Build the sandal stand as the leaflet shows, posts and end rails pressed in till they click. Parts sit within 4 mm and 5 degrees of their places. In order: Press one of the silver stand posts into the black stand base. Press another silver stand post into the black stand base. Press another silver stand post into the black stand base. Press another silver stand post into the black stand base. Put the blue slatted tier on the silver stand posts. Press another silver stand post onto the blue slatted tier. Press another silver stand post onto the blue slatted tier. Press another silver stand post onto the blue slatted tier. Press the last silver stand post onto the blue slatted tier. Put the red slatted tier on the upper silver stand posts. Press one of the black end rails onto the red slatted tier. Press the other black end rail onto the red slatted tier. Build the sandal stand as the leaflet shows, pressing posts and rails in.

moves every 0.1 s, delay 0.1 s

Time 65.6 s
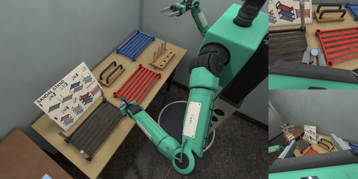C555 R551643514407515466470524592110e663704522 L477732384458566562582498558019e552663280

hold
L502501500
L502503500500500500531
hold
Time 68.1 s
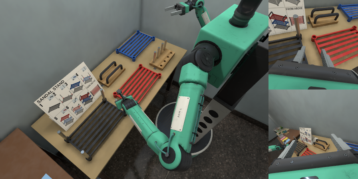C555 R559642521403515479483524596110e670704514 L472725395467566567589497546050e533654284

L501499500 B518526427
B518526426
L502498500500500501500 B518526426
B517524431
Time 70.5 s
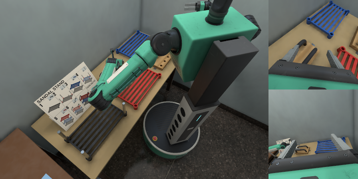C555 R591643539405515526529524593110e687704481 L464728487507566575600498492090e455669356

L523505548500508500500
L523505547500508500500
L523505547501509500500
L523505547501509500500
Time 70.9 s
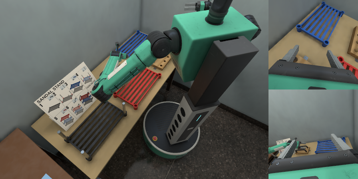C555 R591643539405515526529524593110e687704481 L472731508515566574598498482090e453682377

L523505547500509500500
L523505547500509500500
L523505547501509500500
L523505546501509500500
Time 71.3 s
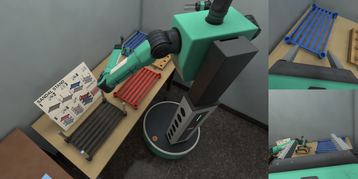C555 R591643539405515526529524593110e687704481 L481735529525566571595498469090e456691399

L522505546500509500500
L521505546500508500500
L521505546500507500500
L521505546500506500500
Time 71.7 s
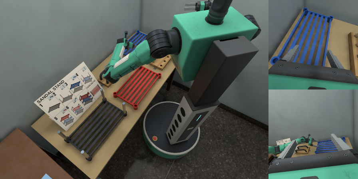C555 R591643539405515526529524593110e687704481 L491738550534565568590497457090e462695422

L521504546501506501500
L521504545501506501500
L519504542500505500500
L515503533500503500500
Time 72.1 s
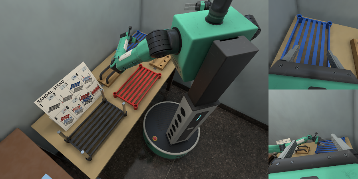C555 R591643539405515526529524593110e687704481 L499741570541565565586498448090e472695444

L510502522500502501500
L505500510
hold
hold
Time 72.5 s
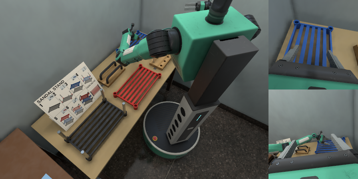C555 R591643539405515526529524593110e687704480 L504743582543565563584498445090e479692456

hold
hold
hold
L499499499
hold
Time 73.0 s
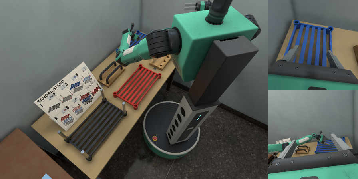C555 R591643539405515526529524593110e687704480 L504743582543565563584498445090e479693456

L499499499
hold
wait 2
L499508499
L498519498
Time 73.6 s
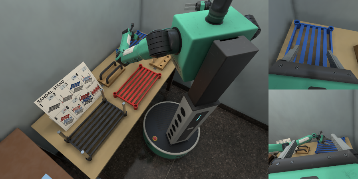C555 R591643539405515526529524593110e687704480 L504743582543565563584498445090e479693456

L498526498
L498526498
L499522498501500499500
L499516498
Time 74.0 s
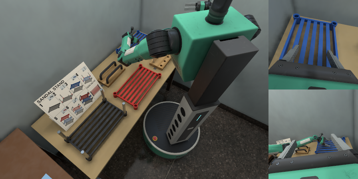C555 R591643539405515526529524593110e687704480 L503753581543565563584498445090e483694457

L500512499
L501510499
L500508499
L499507499
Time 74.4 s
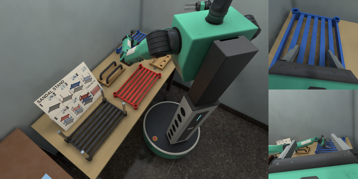C555 R591643539405515526529524593110e687704480 L503759581544564564584497445090e487695459

L500503499
L501500499
L500499499500500501460
L500499499500500501460
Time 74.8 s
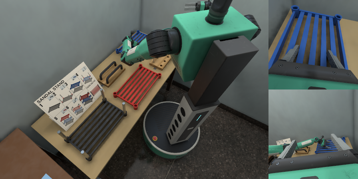C555 R591643539405515526529524593110e687704480 L503762581543564564584497446090e488695460

L500498499500500500460
L500498499500500500490
L500497499500500500490
L500489498500500500490
L501480498
